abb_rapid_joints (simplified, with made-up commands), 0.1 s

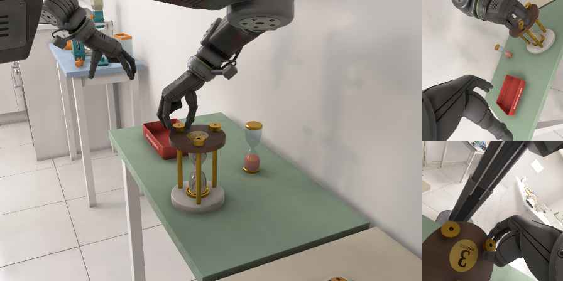R joints 79 22 -108 79 122 -72 -106, 425 -48 173, 0 0 -100, -88 48 0, 20, tips 12 23 104, 20 56 105, 5 56 105, -9 36 47, -18 35 43. L joints 62 69 -91 133 27 -54 37, 431 211 229, 20 24 -95, -77 64 0, 81, tips 13 11 103, 20 -89 104, 5 -89 105, -8 -34 56, -18 -32 50. Torso joints 930. Base. Camera -127 -685 533, 65 63 -42, 70 -71 1
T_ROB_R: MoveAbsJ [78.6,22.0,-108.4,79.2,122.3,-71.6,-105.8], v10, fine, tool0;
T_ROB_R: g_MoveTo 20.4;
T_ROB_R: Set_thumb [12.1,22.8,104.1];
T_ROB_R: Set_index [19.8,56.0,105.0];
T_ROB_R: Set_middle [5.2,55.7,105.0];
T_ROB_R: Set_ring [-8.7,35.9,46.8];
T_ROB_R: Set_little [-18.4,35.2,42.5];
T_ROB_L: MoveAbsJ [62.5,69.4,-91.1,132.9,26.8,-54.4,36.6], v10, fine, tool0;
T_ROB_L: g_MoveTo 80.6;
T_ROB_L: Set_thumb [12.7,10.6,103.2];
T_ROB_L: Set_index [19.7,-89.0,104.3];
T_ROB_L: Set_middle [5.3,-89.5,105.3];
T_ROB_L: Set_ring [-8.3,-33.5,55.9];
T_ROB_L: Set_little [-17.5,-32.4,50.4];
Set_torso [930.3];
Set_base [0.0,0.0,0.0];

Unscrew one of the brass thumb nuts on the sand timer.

T_ROB_R: MoveAbsJ [79.4,27.0,-109.6,85.1,123.3,-60.6,-93.1], v300, fine, tool0;
T_ROB_R: g_MoveTo 21.8;
T_ROB_R: Set_thumb [12.0,22.2,104.0];
T_ROB_R: Set_index [19.7,56.8,105.0];
T_ROB_R: Set_middle [5.2,56.6,104.9];
T_ROB_R: Set_ring [-8.8,34.5,46.8];
T_ROB_R: Set_little [-18.0,35.2,42.4];
T_ROB_L: MoveAbsJ [62.6,69.4,-91.1,133.0,26.9,-54.5,36.6], v10, fine, tool0;
T_ROB_L: Set_thumb [12.6,10.3,103.3];
T_ROB_L: Set_index [19.2,-89.0,104.3];
T_ROB_L: Set_middle [4.9,-89.5,105.3];
T_ROB_L: Set_ring [-8.3,-34.2,55.3];
T_ROB_L: Set_little [-17.3,-32.5,50.3];
Set_base [-0.2,0.1,0.0];
